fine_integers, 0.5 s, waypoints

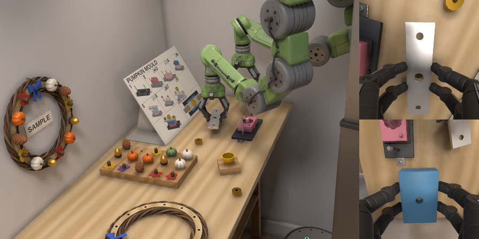R 445 -118 129, 0 0 -100, 95 30 0, 51, tips 18 -33 146, 18 34 146, -18 34 146, -18 -33 146. L 470 57 56, 0 0 -100, 86 52 0, 34, tips 18 25 146, 18 -25 146, -18 -25 146, -18 25 146. Base. Camera -492 1274 818, 62 -65 -44, -75 -65 -9
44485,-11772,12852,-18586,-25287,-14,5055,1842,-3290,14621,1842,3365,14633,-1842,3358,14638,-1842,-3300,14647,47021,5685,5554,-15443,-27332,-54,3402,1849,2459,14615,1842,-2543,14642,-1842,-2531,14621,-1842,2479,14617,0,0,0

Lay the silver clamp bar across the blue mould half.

40113,-3270,13727,-18716,-25239,8,3574,1842,-2046,14309,1842,1464,14182,-1842,1404,14186,-1842,-1372,14187,48164,12127,15175,-17303,-26227,-36,1927,1850,805,13990,1842,-25,13719,-1842,-185,13782,-1842,132,13769,-6,3,-1
